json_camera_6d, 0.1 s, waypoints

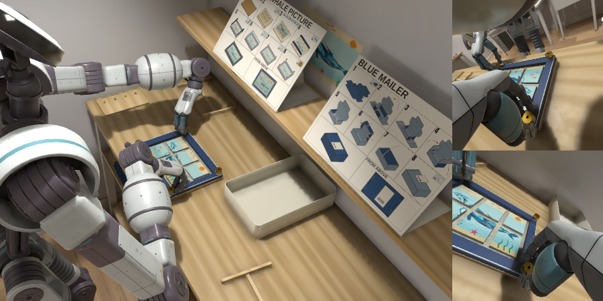R -206 139 1725, -5 73 68, 91 -25 34, 22, tips 22 38 153, 33 80 154, 9 81 154. L -177 -105 1985, -5 73 68, 30 -64 71, 22, tips 21 -38 153, 35 -80 155, 9 -79 154. Base. Camera 1342, 5 -73 -68
{"right": {"position": [-0.206, 0.139, 1.725], "rotation": [-0.415, -0.638, 0.649, 0.908, -0.248, 0.337], "gripper": 0.022, "thumb": [0.022, 0.038, 0.153], "index": [0.033, 0.080, 0.154], "middle": [0.009, 0.081, 0.154]}, "left": {"position": [-0.177, -0.105, 1.985], "rotation": [-0.952, -0.239, 0.193, 0.304, -0.637, 0.709], "gripper": 0.022, "thumb": [0.021, -0.038, 0.153], "index": [0.035, -0.080, 0.155], "middle": [0.009, -0.079, 0.154]}, "base": [0.000, 0.000, 0.000]}

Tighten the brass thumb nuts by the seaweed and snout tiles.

{"right": {"position": [-0.206, 0.139, 1.725], "rotation": [-0.424, -0.633, 0.648, 0.904, -0.255, 0.342], "gripper": 0.033, "thumb": [0.022, 0.033, 0.153], "index": [0.033, 0.088, 0.154], "middle": [0.009, 0.086, 0.154]}, "left": {"position": [-0.177, -0.104, 1.984], "rotation": [-0.952, -0.239, 0.191, 0.301, -0.634, 0.712], "gripper": 0.033, "thumb": [0.022, -0.033, 0.153], "index": [0.034, -0.084, 0.155], "middle": [0.009, -0.086, 0.154]}, "base": [0.000, 0.000, -0.001]}
